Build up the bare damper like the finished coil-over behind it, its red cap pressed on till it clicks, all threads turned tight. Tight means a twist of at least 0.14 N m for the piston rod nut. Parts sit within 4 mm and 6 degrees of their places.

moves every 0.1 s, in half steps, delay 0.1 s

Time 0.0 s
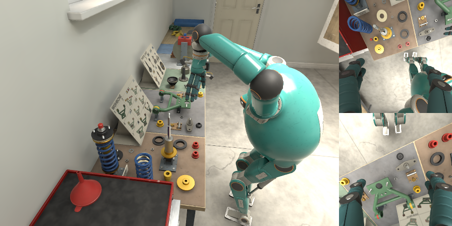C536 R543660530500600499450499413126t500425646i512574647m488574647e589611588 L526611446500600501550499587126t500575645i512426647m488426647e571574389

hold
R500486500496524498500
R500464500491562495500
R500448503488586495500
R500444503485592494500e517468512
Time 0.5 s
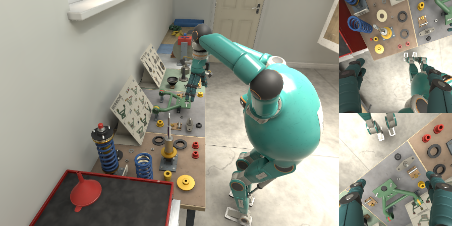C536 R543654530502600493421497438126t500425646i512574647m488574647e591608589 L526611446500600501550499587126t500575645i512426647m488426647e571574389

R501444502485594494500
R501446502486594493500
R501446502486592496500
R501448502486590501500e532462520
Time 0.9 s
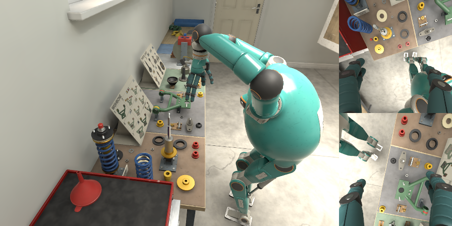C536 R543642530498598483400498504126t500425646i512574647m488574647e595601592 L526611446500600501550499587126t500575645i512426647m488426647e571574389

R503448500487588506500
R503448500486586509500
R503450497488586510500
R503452500488586510500
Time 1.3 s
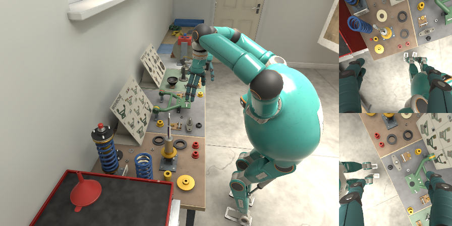C536 R543630530479596480423497564126t500425646i512574647m488574647e603593596 L526611446500600501550499587126t500575645i512426647m488426647e570574389

R502450499488586510500e531446493
R502448499488586510500
R503462497492564506500
R502486499497528503500
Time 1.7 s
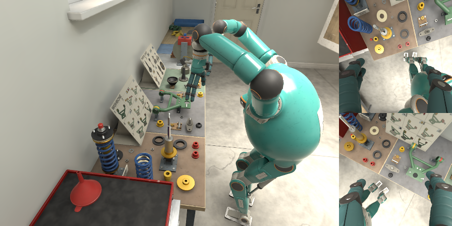C536 R544620530464593490471500596126t500425646i512574647m488574647e609582594 L526611446500600501550499587126t500575645i512426647m488426647e571574389

R498498501498506501500
hold
R500500500
B501500503
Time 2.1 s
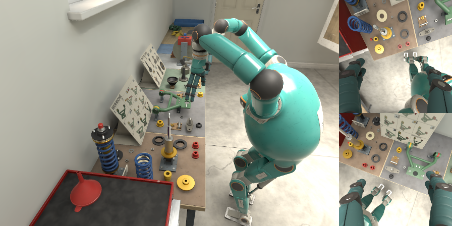C536 R543620530463593490474500596126t500425646i512574647m488574647e609582594 L526611446500600501550499586126t500575645i512426647m488426647e571574389

B504500510
B508501520
B512501530
B516502539
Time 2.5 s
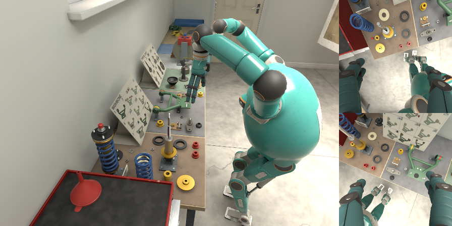C536 R538620525464593488468500595126t500425646i512574647m488574647e600582593 L526611441500600501545499589126t500575645i512426647m488426647e573574387

B520502547
B523502555
B526503563
B528504569
